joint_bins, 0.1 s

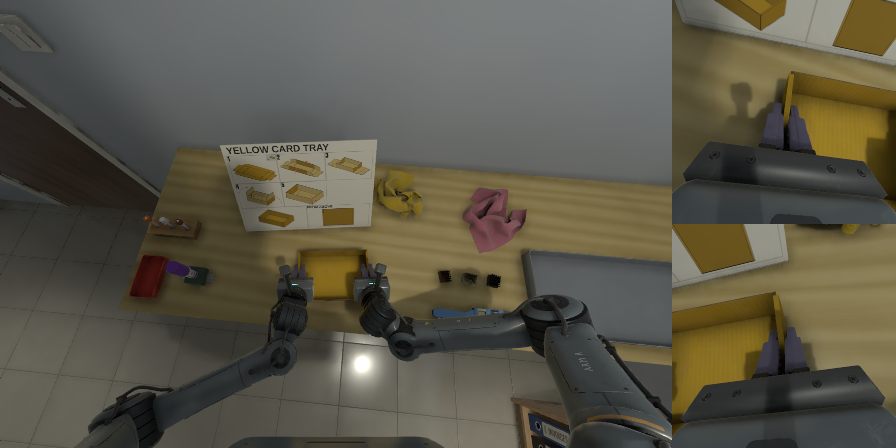R joints 38 31 -114 102 51 -66 -118, 384 -95 809, 70 1 -71, 2 -100 0, 10. L joints -1 27 -66 103 52 -48 -158, 381 112 813, 70 1 -71, 2 -100 0, 10. Torso joints 523. Base. Head 0 69. Camera 216 0 1630, 36 0 -93, 0 -100 0

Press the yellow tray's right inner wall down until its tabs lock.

128 128 128 128 128 128 128 21 128 128 128 125 126 130 131 20 128 128 128 128 128 128
